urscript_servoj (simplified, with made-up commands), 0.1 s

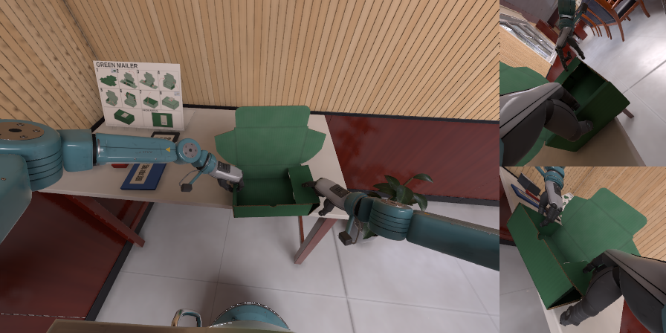R joints 52 63 -81 121 3 -31 66, 464 -183 852, 30 17 -94, 80 49 34, 59, tips 15 -5 124, 15 96 126, 6 43 74. L joints 89 32 -115 84 -51 26 114, 500 73 829, 8 -10 -99, -8 99 -11, 0, tips 16 -37 123, 16 -55 123, 7 -46 60. Torso joints 305. Base. Head 3 49. Camera 146 4 1358, 66 3 -75, 5 -100 0
right: servoj([0.9133, 1.1075, -1.4199, 2.1054, 0.0473, -0.5496, 1.1467])
right: rq_move(97)
right: set_thumb([0.015, -0.005, 0.124])
right: set_index([0.015, 0.096, 0.126])
right: set_middle([0.006, 0.043, 0.074])
left: servoj([1.5552, 0.5540, -2.0102, 1.4587, -0.8841, 0.4611, 1.9889])
left: rq_move(255)
left: set_thumb([0.016, -0.037, 0.123])
left: set_index([0.016, -0.055, 0.123])
left: set_middle([0.007, -0.046, 0.060])
set_torso([0.305])
set_base([0.000, 0.000, 0.0000])
set_head([0.0495, 0.8514])

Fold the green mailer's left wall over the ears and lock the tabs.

right: servoj([0.9945, 1.1268, -1.4959, 2.0050, 0.1226, -0.3037, 1.0186])
right: rq_move(101)
right: set_thumb([0.015, -0.002, 0.124])
right: set_index([0.015, 0.096, 0.125])
left: servoj([1.5349, 0.5470, -2.0045, 1.4379, -0.8811, 0.4653, 1.9731])
left: set_thumb([0.017, -0.057, 0.115])
left: set_index([0.019, -0.039, 0.116])
left: set_middle([0.007, -0.045, 0.062])
set_base([0.000, 0.000, -0.0001])
set_head([0.0494, 0.8503])
